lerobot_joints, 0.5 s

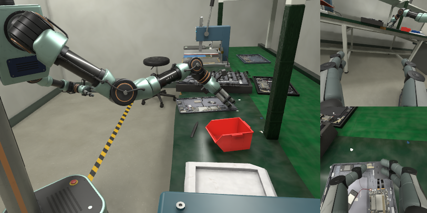R joints 39 17 62 -8 -62 121, 733 -482 781, 58 -42 -70, -59 -81 0, 31, tips 0 -24 145, 12 24 147, -12 24 146. L joints 7 33 45 126 -84 -21, 479 348 662, 51 -86 -9, -85 -51 14, 126, tips 0 75 145, 12 -74 147, -12 -74 147. Torso joints 573. Camera -77 -1029 1191, 56 72 -41, 78 -63 -4
{"right_j1.pos": 39.2, "right_j2.pos": 17.4, "right_j3.pos": 62.4, "right_j4.pos": -8.2, "right_j5.pos": -62.1, "right_j6.pos": 121.0, "right_grip.pos": 25, "right_thumb_x.pos": 0.0, "right_thumb_y.pos": -24.4, "right_thumb_z.pos": 145.4, "right_index_x.pos": 11.5, "right_index_y.pos": 23.7, "right_index_z.pos": 146.6, "right_middle_x.pos": -11.5, "right_middle_y.pos": 23.8, "right_middle_z.pos": 145.8, "left_j1.pos": 7.3, "left_j2.pos": 33.4, "left_j3.pos": 45.0, "left_j4.pos": 126.2, "left_j5.pos": -83.9, "left_j6.pos": -21.4, "left_grip.pos": 100, "left_thumb_x.pos": 0.0, "left_thumb_y.pos": 75.2, "left_thumb_z.pos": 145.4, "left_index_x.pos": 11.5, "left_index_y.pos": -74.1, "left_index_z.pos": 146.5, "left_middle_x.pos": -11.5, "left_middle_y.pos": -74.1, "left_middle_z.pos": 146.5, "t1.pos": 573.5}

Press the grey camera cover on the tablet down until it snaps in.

{"right_j1.pos": 39.5, "right_j2.pos": 17.2, "right_j3.pos": 60.1, "right_j4.pos": -8.2, "right_j5.pos": -60.6, "right_j6.pos": 121.3, "right_grip.pos": 25, "right_thumb_x.pos": 0.0, "right_thumb_y.pos": -24.7, "right_thumb_z.pos": 145.5, "right_index_x.pos": 11.5, "right_index_y.pos": 23.1, "right_index_z.pos": 146.9, "right_middle_x.pos": -11.5, "right_middle_y.pos": 23.8, "right_middle_z.pos": 146.6, "left_j1.pos": 7.5, "left_j2.pos": 33.3, "left_j3.pos": 45.0, "left_j4.pos": 125.9, "left_j5.pos": -83.7, "left_j6.pos": -21.1, "left_grip.pos": 100, "left_thumb_x.pos": 0.0, "left_thumb_y.pos": 75.2, "left_thumb_z.pos": 145.4, "left_index_x.pos": 11.5, "left_index_y.pos": -74.1, "left_index_z.pos": 146.5, "left_middle_x.pos": -11.5, "left_middle_y.pos": -74.1, "left_middle_z.pos": 146.5, "t1.pos": 572.8}
